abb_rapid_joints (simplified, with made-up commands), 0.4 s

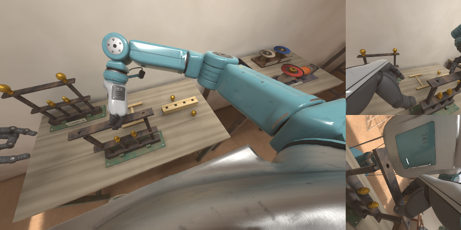R joints 81 6 -74 78 120 -86 -120, 375 97 291, -1 56 -83, -100 1 2, 14, tips 17 26 124, 17 65 125, 6 45 63. L joints 51 108 -67 124 148 -24 -11, 376 332 308, 0 -71 -70, -100 0 0, 37, tips 15 -11 124, 15 -83 126, 6 -44 74. Torso joints 331. Base. Head -21 57. Camera 126 -24 633, 51 -19 -84, -35 -94 0
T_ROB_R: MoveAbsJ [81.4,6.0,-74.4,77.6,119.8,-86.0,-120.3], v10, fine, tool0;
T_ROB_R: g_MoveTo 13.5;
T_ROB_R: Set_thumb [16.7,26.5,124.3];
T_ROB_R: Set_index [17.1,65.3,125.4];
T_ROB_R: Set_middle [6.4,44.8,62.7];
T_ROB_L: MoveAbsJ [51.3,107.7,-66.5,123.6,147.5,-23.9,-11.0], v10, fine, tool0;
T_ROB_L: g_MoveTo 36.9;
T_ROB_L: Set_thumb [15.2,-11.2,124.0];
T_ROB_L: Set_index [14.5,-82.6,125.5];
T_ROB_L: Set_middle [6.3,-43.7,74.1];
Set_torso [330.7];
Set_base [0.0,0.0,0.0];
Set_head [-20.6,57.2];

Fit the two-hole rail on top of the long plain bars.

T_ROB_R: MoveAbsJ [80.3,6.3,-74.6,77.9,119.1,-85.4,-121.1], v20, fine, tool0;
T_ROB_R: g_MoveTo 0.0;
T_ROB_R: Set_thumb [18.2,49.9,117.1];
T_ROB_R: Set_index [19.1,42.0,116.6];
T_ROB_R: Set_middle [6.4,44.9,62.7];
T_ROB_L: MoveAbsJ [51.3,107.7,-66.6,123.7,147.6,-23.8,-11.0], v10, fine, tool0;
T_ROB_L: g_MoveTo 36.6;
T_ROB_L: Set_thumb [14.5,-11.3,124.0];
T_ROB_L: Set_index [14.6,-82.5,125.1];
T_ROB_L: Set_middle [6.3,-43.4,73.8];
Set_base [-0.1,0.1,0.0];
Set_head [-20.5,57.2];
